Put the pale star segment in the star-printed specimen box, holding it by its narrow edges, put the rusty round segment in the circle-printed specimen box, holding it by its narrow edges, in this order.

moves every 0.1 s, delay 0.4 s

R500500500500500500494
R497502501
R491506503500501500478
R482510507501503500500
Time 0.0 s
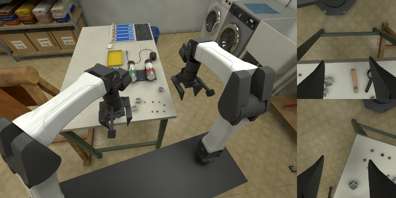C554 R545628350500600500405500468075 L465627310501600500405501469075

R471513511502504500476
R462517514503506501500
R456521516503507501500
R452524518504507501500
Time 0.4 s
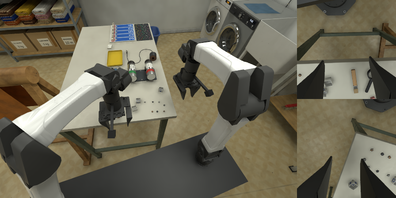C554 R548629351499600501405500470047 L469628311501600500405501470075

R449524518504507501500
R448524519504507501500
R448523520504508501500
R449525520503508500500
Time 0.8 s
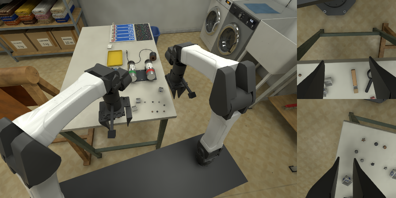C554 R533636356499600504402499478024 L469628311501600500405501470075

R450526519503508500500
R454526516503507501500
R458526513503506501500
R466524511503505500500
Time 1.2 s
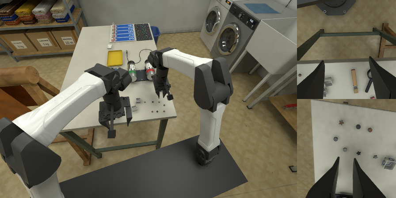C554 R510645363498600509401499486024 L465627310501600500405501469075

R477522509502503500500
R488518505501502500500
R496514500500501499500
R499508499
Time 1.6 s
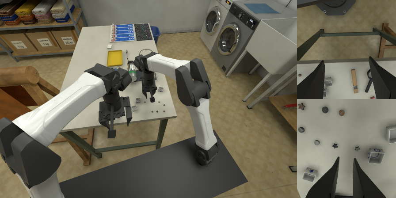C554 R498654369498599513400498496024 L469628311501600500405501470075

R501505498499500499500
hold
hold
R499504498
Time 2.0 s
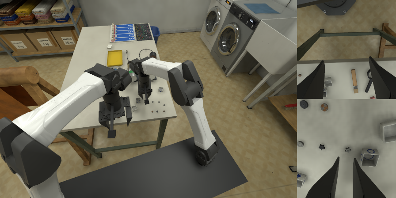C554 R489659370498599514400498498024 L465627310501600500405501469075

R500508498
R499511499
R499515499
R499517499
R500517498
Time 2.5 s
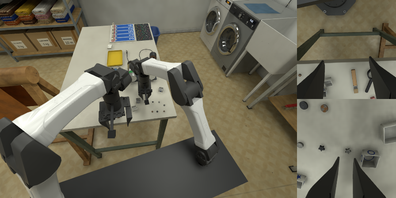C554 R494661370498599514400499499024 L469628311501600500404501470075

R500514499
R499510499
hold
hold
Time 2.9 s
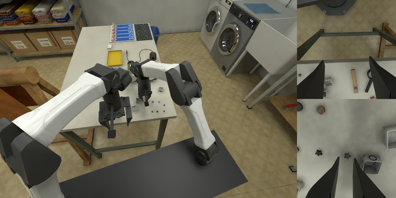C554 R489665370498599514400499497024 L465627310501600500405501469075

R500504499500500500486
hold
hold
R502505497499500498497
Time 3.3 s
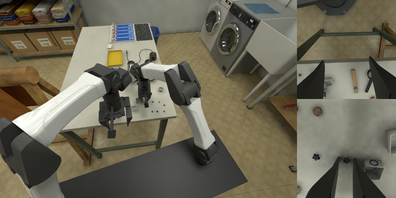C554 R493667370498599514400499499024 L469628311501600500404501470075

hold
R503504498
hold
hold
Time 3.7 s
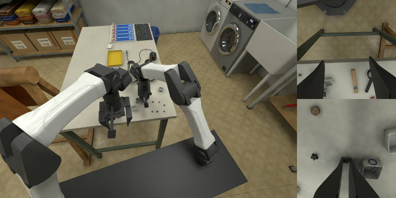C554 R493667371497599514400498499011 L469628311501600500404501470075

R502496499500499499500
R503486501500500499500
R506475505501501500500
R511468512501503500500
R520471521501507501500
R527479528501510501500
R536487534500512500500
R539493537500514500500
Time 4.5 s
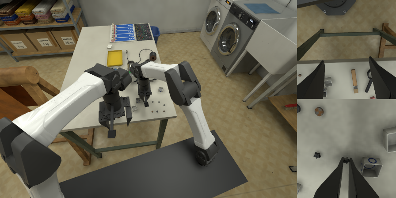C554 R489664370498599513400498498010 L465627310501600500405501469075

R540500537500514501500
R538506533499514501500
R531509527499511500500
R522511520500508500500
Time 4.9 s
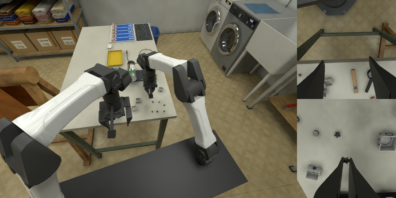C554 R504657380500599514401498510010 L469628311501600500405501470075

R514511511499505500500
R506509503
R502506501
hold
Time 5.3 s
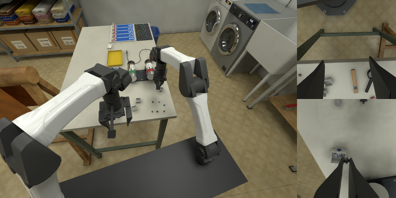C554 R512657392501599514403497526010 L465627310501600500405501469075

hold
hold
R500504500
R501506500500500501500
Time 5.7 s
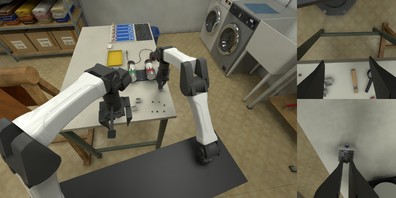C554 R521660395502599514405497530010 L469628311501600500405501470075

R501512498
R501519496499500500500
R501517497
R502510501
R500506501
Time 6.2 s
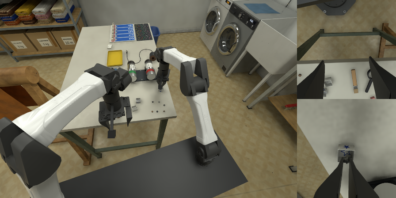C554 R521661395501599514405497530010 L469628311501600500405501470075

R500505500500500500504
hold
hold
hold
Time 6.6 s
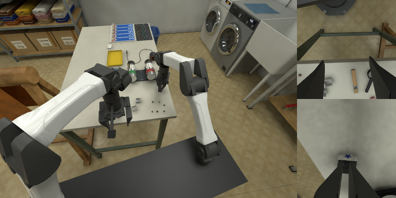C554 R516666394501599513404497529010 L465627310501600500405501469075

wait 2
R501494501500501500500
R500485502501501500500
R499476500501500501500
R499472498501499501503
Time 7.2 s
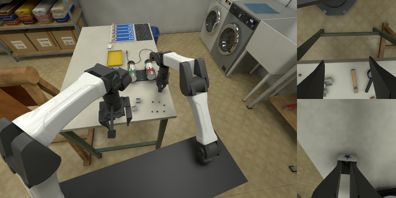C554 R516666394501599514404497529014 L465627310501600500405501469075

R496474491
R495480485502498500504
R490487473501497500500
R485493462500496500503
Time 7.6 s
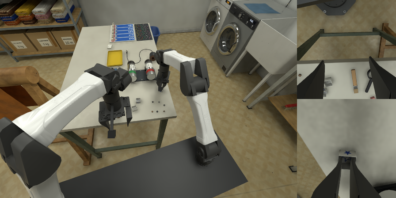C554 R516662394501599513404497529016 L465627310501600500405501469075

R482497455500496500500
R481499452500495499500
R481500451501495499500
R482500452501495500500
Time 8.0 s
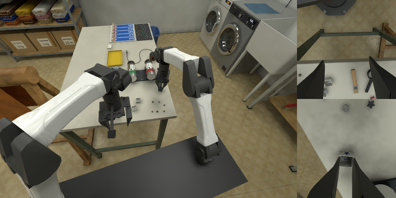C554 R513656387501599514404497526024 L465627310501600500405501469075

R485501455501496500500
R487503460500496500500
R489508468500497500500
R491512477
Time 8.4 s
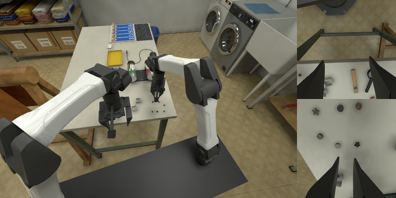C554 R506656369500599514402497520024 L465627310501600500405501469075

R495513487500499499500
R498512493
R499508497
hold
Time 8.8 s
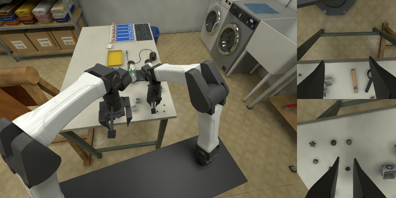C554 R505658355499599514401497516024 L469628311501600500404501470075

hold
hold
R502506499
R503509500
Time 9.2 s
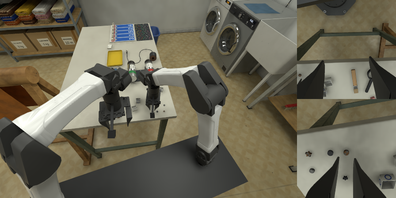C554 R500661352499599514401497515024 L465627310501600500405501469075

R502513500499500499500
R501514500
R501514501
R502511500
R502507500
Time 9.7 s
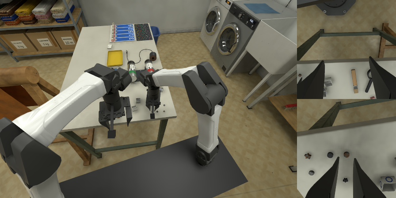C554 R505664353500599513401497516024 L469628311501600500405501470075

R502505500
hold
R502503500500501499485
hold
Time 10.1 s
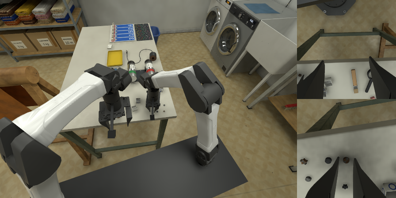C554 R500667352500599513401498515024 L465627310501600500405501469075

hold
R503504500500500499497
hold
R503504500
hold
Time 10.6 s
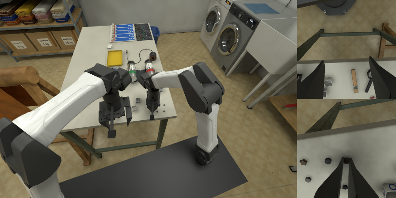C554 R500667352500599513401498515010 L465627310501600500405501469075

hold
R502495501500500500500
R500486502501500500500
R496475504502498500500
R491469508503497501500
R483472515504495500500
R476481520504493499500
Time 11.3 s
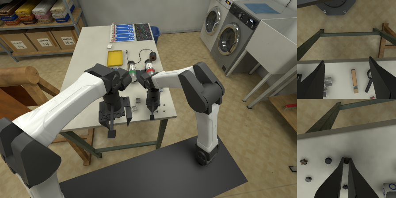C554 R500666352500599513401498515009 L465627310501600500405501469075

R470490525505492499500
R467498527505491499500
R468502526505491499500
R469504526505492499500
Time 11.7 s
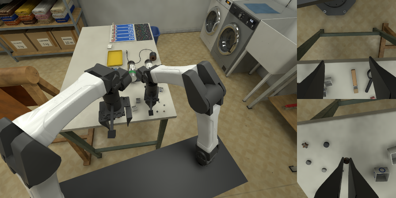C554 R501657356500599516401498512009 L469628311501600500404501470075

R474507522505494500500
R480510516504495500500
R490512508
R497511503500498499500
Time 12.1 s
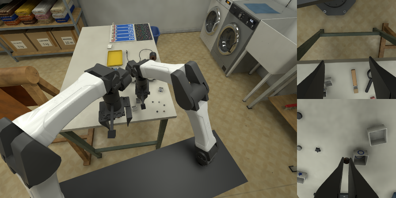C554 R484655366497597523400497500009 L465627310501600500405501469075

R499507500500499499500
R498504499
hold
hold
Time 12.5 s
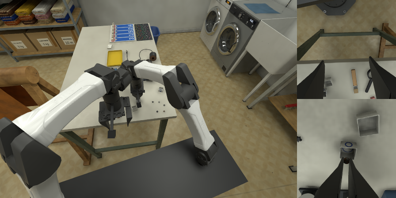C554 R478659371496596527400497495009 L465627310501600500405501469075

R500507499
R500511500
R500515500
R500517500
R501516500
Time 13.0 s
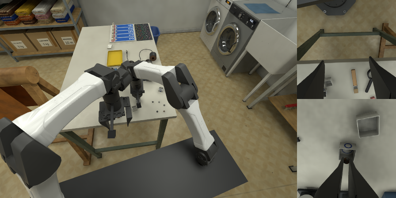C554 R478659371496596527400497494009 L465627310501600500405501469075

R500513499
R500509499
R501506500500500499505
hold
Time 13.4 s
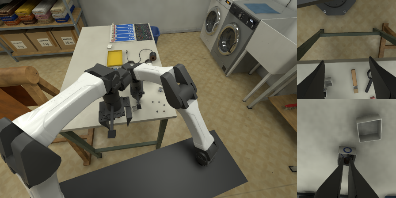C554 R478663372496596527400497494009 L465627310501600500405501469075

hold
hold
hold
hold
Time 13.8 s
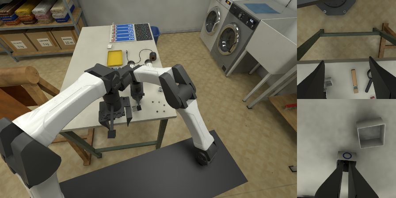C554 R477666371496596527400498494014 L465627310501600500405501469075

R500495501500500500500
R499486501501500500500
R499477501
R504469502501501501511
R512464499501500501500
R523462496500500501524
